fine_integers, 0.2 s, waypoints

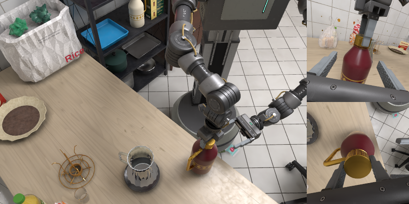R 645 -199 246, 0 1 -100, -59 81 1, 52. L 612 -102 220, 42 -91 -5, -91 -42 -1, 92. Camera 1117 -414 1151, -60 -1 -80, 1 100 -1
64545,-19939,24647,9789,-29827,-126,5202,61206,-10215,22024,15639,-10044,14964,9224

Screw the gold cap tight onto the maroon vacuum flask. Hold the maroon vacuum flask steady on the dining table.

62577,-22690,26024,9932,-29760,-141,4243,60189,-8390,23098,15557,-10085,14957,9224
